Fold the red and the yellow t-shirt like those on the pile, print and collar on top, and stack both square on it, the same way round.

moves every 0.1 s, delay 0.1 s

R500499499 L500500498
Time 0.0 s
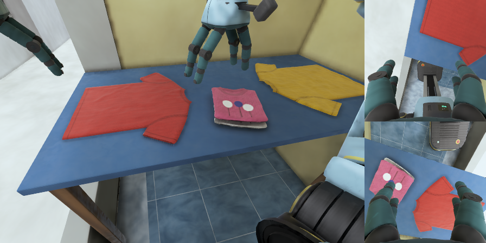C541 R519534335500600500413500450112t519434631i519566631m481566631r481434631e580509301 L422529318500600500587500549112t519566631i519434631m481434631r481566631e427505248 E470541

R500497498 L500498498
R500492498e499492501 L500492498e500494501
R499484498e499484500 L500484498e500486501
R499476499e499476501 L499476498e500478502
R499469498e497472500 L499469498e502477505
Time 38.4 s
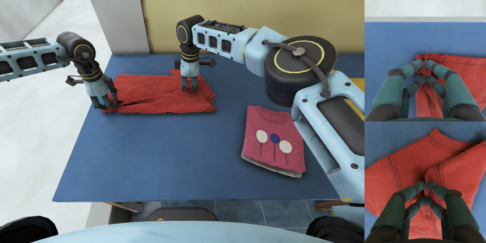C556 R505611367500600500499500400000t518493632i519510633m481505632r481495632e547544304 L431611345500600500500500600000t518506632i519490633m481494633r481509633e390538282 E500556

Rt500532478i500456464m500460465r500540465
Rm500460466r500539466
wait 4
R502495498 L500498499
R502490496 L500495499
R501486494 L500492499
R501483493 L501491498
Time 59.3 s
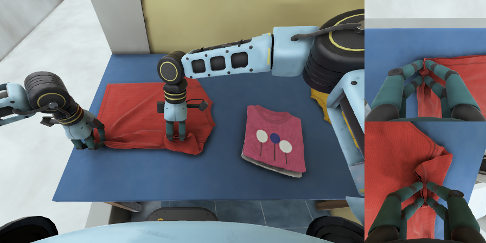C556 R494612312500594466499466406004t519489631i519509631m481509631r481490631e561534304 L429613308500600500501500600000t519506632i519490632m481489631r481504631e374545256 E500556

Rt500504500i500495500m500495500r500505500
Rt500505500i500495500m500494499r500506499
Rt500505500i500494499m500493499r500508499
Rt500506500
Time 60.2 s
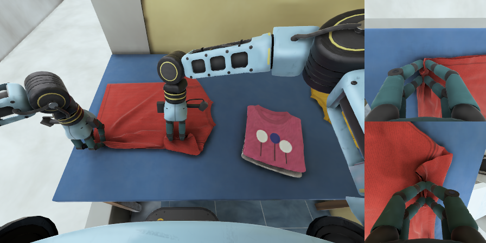C556 R494612312500594466499466406000t519495631i519506632m481507633r481493633e561534304 L429613308500600500501500600000t519506632i519490632m481489631r481504631e374545256 E500556

hold
hold
R501500499
hold
R501501499
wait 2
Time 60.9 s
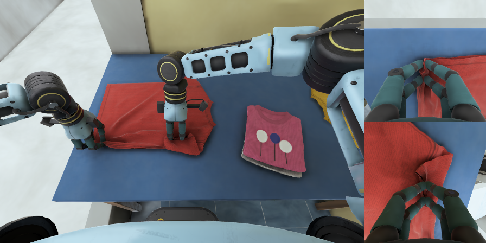C556 R494612312500594466499466406000t519496631i519505632m481505632r481495632e561534304 L429613308500600500501500600000t519506632i519490632m481489631r481504631e374545256 E500556

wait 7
R501497498501500500500
R501495497503500500500
R501492496505500500500
R502490495506500500500
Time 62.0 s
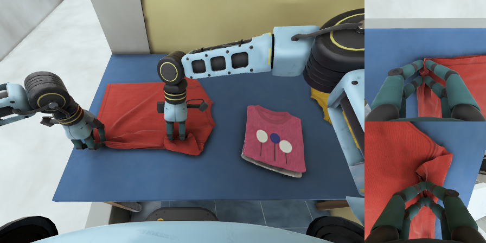C556 R494612312500594467499467406000t519496631i519505632m481505632r481495632e561534303 L429613308500600500501500600000t519506632i519490632m481489631r481504631e374545256 E500556

R502488494506500500500e503485496
R502488494507500500500e504483495
R502488494507500500500e503484495
R501488494507500500500e504486495
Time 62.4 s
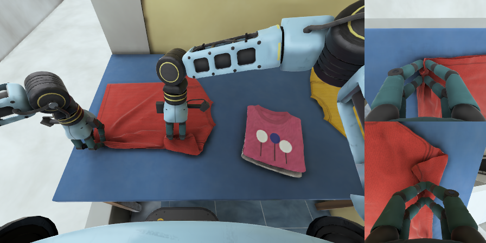C556 R494608310500597474499474403000t519496631i519505632m481505632r481495632e563529302 L429613308500600500501500600000t519506632i519490632m481489631r481504631e374545256 E500556

R501489495506500500500e502489496
R501491495505500500500e502490496
Rt500499500i500499499m500499499r500500499e501494498
R501497498i500500499m500500499
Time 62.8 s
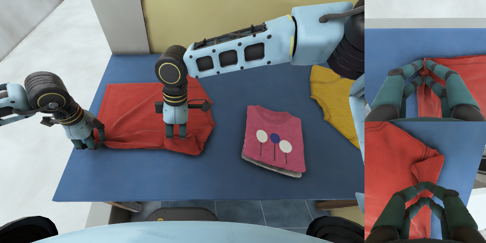C556 R494605309500598481499481402000t519496631i519505632m481505632r481495632e564525301 L429613308500600500501500600000t519506632i519490632m481489631r481504631e374545257 E500556

Ri500499498m500499498r500501498
Rt500507497i500489494m500489494r500511494
Rm500489494
Rt500503498i500494497m500495497r500506497
Rr500505497
hold
R502500499t500501499i500496498m500497498r500503498
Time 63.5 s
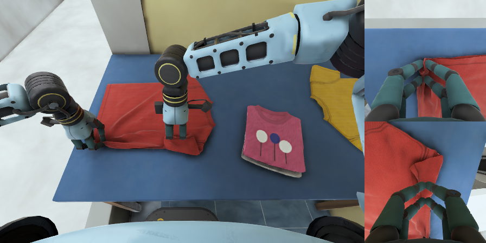C556 R494604309500598482499482402000t519494631i519507631m481506631r481494631e564524300 L429614308500600500501500600000t519506632i519490632m481489631r481504631e374545257 E500556

R503500499502500501500t500492501i500506500m500506500r500493500
R505500500503500501500t500481500i500518500m500518500r500482500
R506500500504500500500t500478500i500522500m500522500r500478500
R507500500504500500500t500485500m500517500r500483500
R507501500504500500500i500509500r500491500
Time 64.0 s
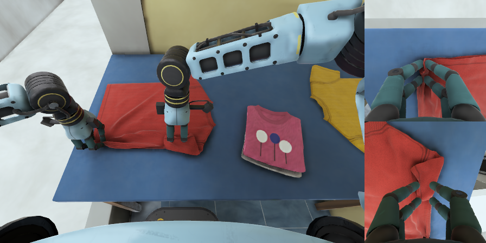C556 R495605309500599485499485401025t519478631i519520632m481520631r481480631e565523300 L429614308500600500501500600000t519506632i519490632m481489631r481504631e374545257 E500556

R507502500505500500500t500499500m500503500r500497500
R508503499505499500500
R507504499505499500500i500500499
R507504499504500500500
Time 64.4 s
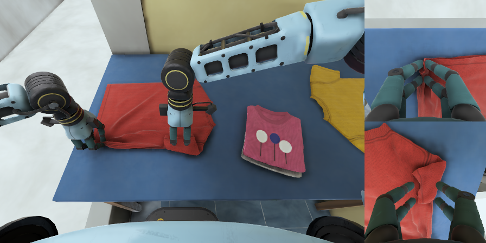C556 R497605310500600490499490400040t519472631i519528632m481528631r481472631e567522299 L429614308500600500501500600000t519506632i519490632m481489631r481504631e374545257 E500556

R506505500504500500500t500501500i500499500m500499500r500501500
R505505500504500500500i500499500
R504506500504500500500
R503507500503500500500e498497499
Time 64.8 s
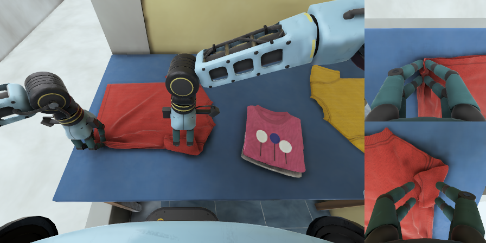C556 R499607310500600495500495400039t519472631i519528631m481528631r481472631e568521299 L429614308500600500501500600000t519506632i519490632m481489631r481504631e374545257 E500556

R503508499503500500500
R502509499
R502509499502500500500
R501509500
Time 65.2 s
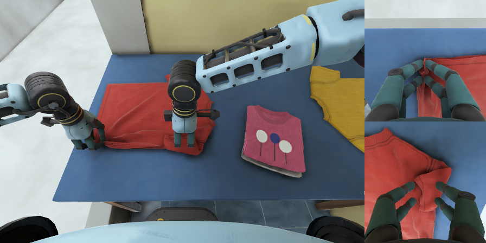C556 R500610310500600498500498400038t519473631i519527631m481527631r481473631e568520298 L429614308500600500501500600000t519506632i519490632m481489631r481504631e374545257 E500556

R501509500
R501508499501500500500
R501506499
R501504499
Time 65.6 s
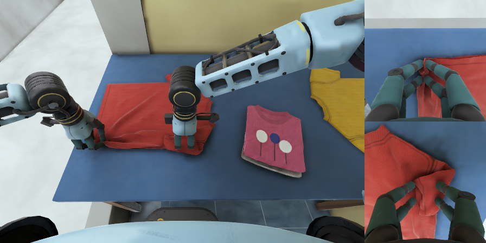C556 R500613310500600499500499400038t519473631i519527631m481527631r481473631e567522299 L429614308500600500501500600000t519506632i519490632m481489631r481504631e374545257 E500556

hold
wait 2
Rt500501500i500499500m500498500r500502500
Rt500505500i500495500m500495500r500505500
Rm500495500r500505500
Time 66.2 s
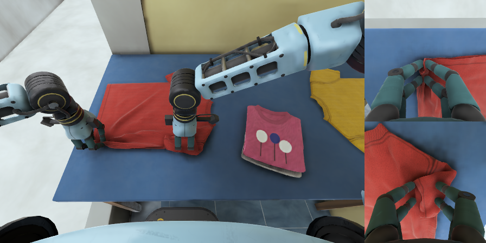C556 R500614310500600500500500400038t519473631i519527631m481527631r481473631e567522299 L429614308500600500501500600000t519506632i519490632m481489631r481504631e374545257 E500556

Rt500505500i500495500m500495500r500505500
Rt500505500i500495500m500495500r500505500
Rt500505500i500495500m500495500r500505500
Rt500505500i500495500m500495500r500505500
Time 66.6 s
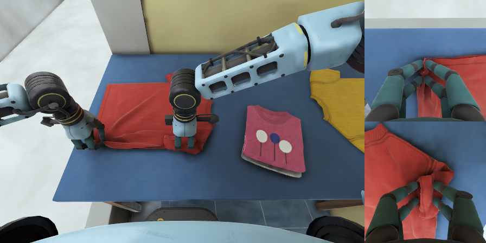C556 R500614310500600500500500400027t519479631i519522631m481522631r481479631e567522299 L429614308500600500501500600000t519506632i519490632m481489631r481504631e374545257 E500556

Rt500505500i500495500m500494500r500505500
Rt500505500i500495500m500494500r500505500
Rt500505500i500495500m500494500r500505500
Rt500505500i500495500m500494500r500505500
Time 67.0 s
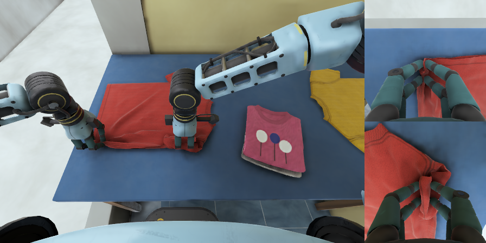C556 R500614310500600500500500400015t519485631i519517631m481516631r481484631e567522299 L429614308500600500501500600000t519506632i519490632m481489631r481504631e374545257 E500556

Rt500505500i500495500m500494500r500505500
Rt500505500i500495500m500494500r500505500
Rt500506500i500495500m500494500r500506500
Rt500506500i500495500m500494500r500506500
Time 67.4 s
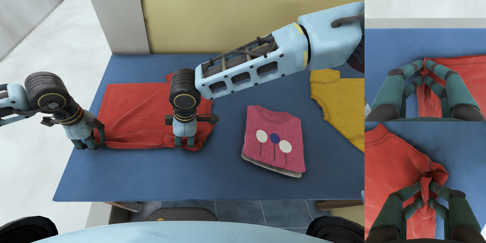C556 R500614310500600500500500400005t519491631i519512631m481510632r481490631e567522299 L429614308500600500501500600000t519506632i519490632m481489631r481504631e374545257 E500556

Rt500507499i500494499m500493499r500507499
Ri500493499m500497499r500508499
Rt500504498i500496498m500495498r500505498
Rt500515493i500479490m500477489r500521489
Rt500525485i500465478m500463476r500535476
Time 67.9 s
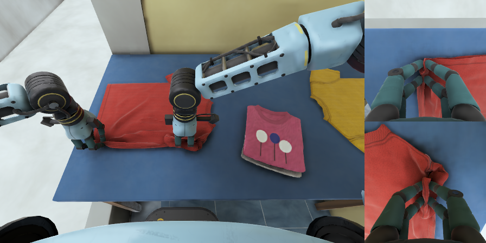C556 R500614310500600500500500400001t519494632i519511632m481509633r481493633e567522299 L429614308500600500501500600000t519506632i519490632m481489631r481504631e374545257 E500556

Rt500531478i500457467m500456464r500542465
hold
Rt500530479
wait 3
R501497499
R501494499
R501490498
R501488496
R501486495501501500500
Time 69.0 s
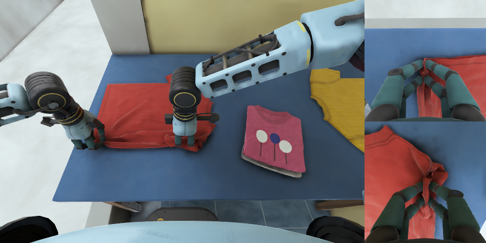C556 R500612310500600500500500400000t518495632i519511632m481509633r481493632e567521299 L429614308500600500501500600000t519506632i519490632m481489631r481504631e374545257 E500556

R501485493
R501484492e502490494
R500484491e502490494
R501485489e502490494
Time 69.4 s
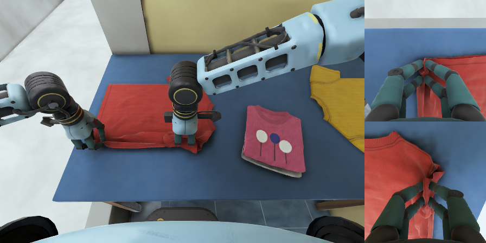C556 R500607308500600501499501400000t518495632i519511632m481509633r481493632e568519297 L429614308500600500501500600000t519506632i519490632m481489631r481504631e374545256 E500556

R501485487
R502487485
R502488485
R502490486
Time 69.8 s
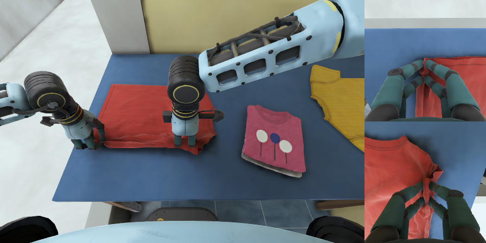C556 R500602305500600501499501400000t518495632i519511632m481509633r481493632e569515295 L429613308500600500501500600000t519506632i519490632m481489631r481504631e374545256 E500556

R502493487
R502495491
hold
hold
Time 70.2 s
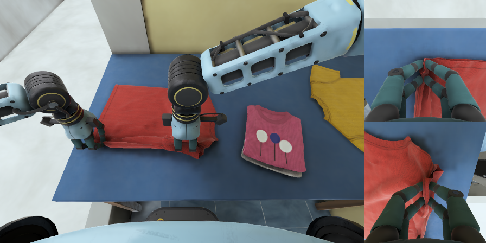C556 R501600301500600501499501400000t518495632i519511632m481509633r481493632e570513294 L429613308500600500501500600000t519506632i519490632m481489631r481504631e374544257 E500556

hold
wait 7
R500502499
R500505498
R500508497
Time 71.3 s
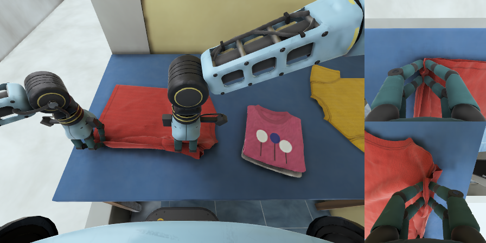C556 R501600300500600500499500400000t518495632i519511632m481509633r481493632e570513294 L429613308500600500501500600000t519506632i519490632m481489631r481504631e374544257 E500556

R501510497
R501511497
R501512497
R501513496e495503503
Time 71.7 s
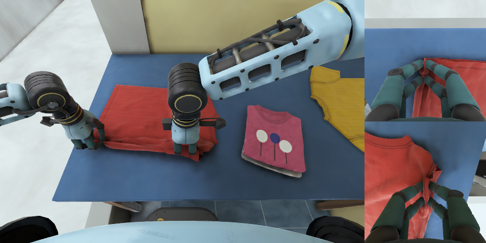C556 R500603300500600500499500400000t518495632i519511632m481509633r481493632e569514295 L429613308500600500501500600000t519506632i519490632m481489631r481504631e374544257 E500556

R501514496e494503503
R501514496e494503503
R501514496e495506504
R501513497e495505503
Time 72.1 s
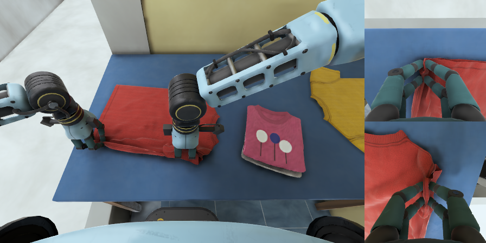C556 R500608299500600500499500400000t518495632i519511632m481509633r481493632e568516296 L429613308500600500501500600000t519506632i519490632m481489631r481504631e374545257 E500556

R501512497500499500500e495505503
R501510497e496504503
R501508497e497504503
R501505498e498503502
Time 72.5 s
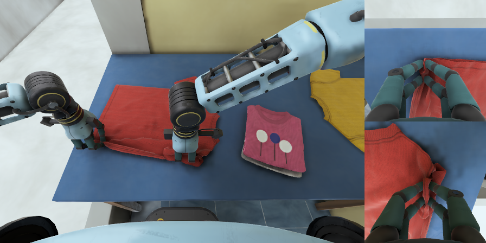C556 R500612298500600500500500400000t518495632i519511632m481509633r481493632e566517297 L429613308500600500501500600000t519506632i519490632m481489631r481504631e374545257 E500556

Re499501501
hold
hold
R501498499i500458468m500457466r500541466
R501497499t500521486i500467478m500466476r500532477
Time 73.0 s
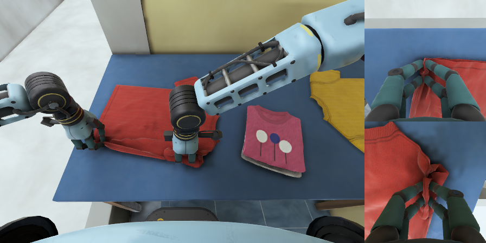C556 R501613298500600500500500400000t518494632i519511632m481509633r481493632e566518297 L429614308500600500501500600000t519506632i519490632m481489631r481504631e374545257 E500556

R501495499t500503495i500487493m500488492r500510492
R500495499t500490499i500504499m500506498r500493498
R500495500t500489500i500507500m500509499r500490499
R501495500t500490501i500510501m500510500r500489500
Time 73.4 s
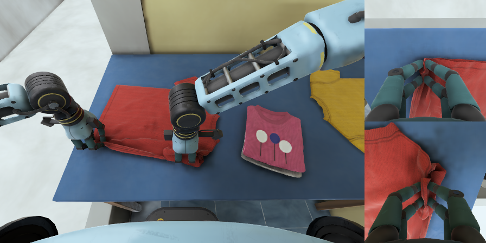C556 R500612298500600500500500400006t518489630i519511630m481511631r481490630e566517297 L429614308500600500501500600000t519506632i519490632m481489631r481504631e374545257 E500556

R501495500t500495500i500506500m500506500r500493500
R501495499t500499500i500502500m500501500r500498500
Rt500501500
hold
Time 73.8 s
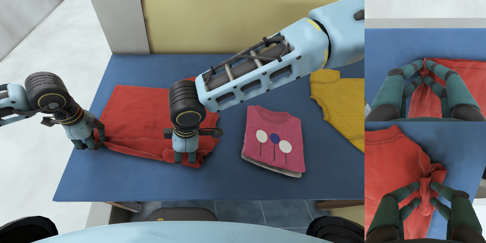C556 R500610298500600500500500400020t518482631i519518631m481518631r481482631e567517297 L429614308500600500501500600000t519506632i519490632m481489631r481504631e374545257 E500556

Rr500501500
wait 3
R501501500
R501502500
R501503501
Rm500501500
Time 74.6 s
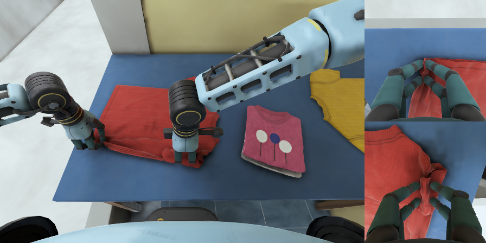C556 R500610298500600500500500400019t518483631i519518631m481517631r481483631e567517297 L429614308500600500501500600000t519506632i519490632m481489631r481504631e374545257 E500556

hold
hold
hold
Rt500505500i500495500m500495500r500504500
hold
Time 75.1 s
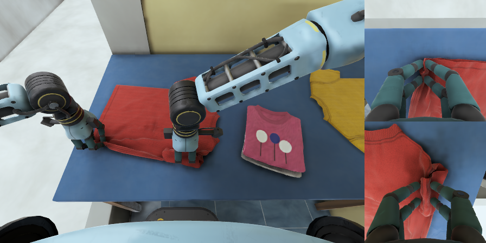C556 R500611298500600500500500400018t518483631i519517631m481518631r481483631e567517297 L429614308500600500501500600000t519506632i519490632m481489631r481504631e374545257 E500556

Rt500505500i500495500m500495500r500504500
Rt500505500i500495500m500495500r500504500
Rt500505500i500495500m500495500r500504500
Rt500505500i500495500m500495500r500504500
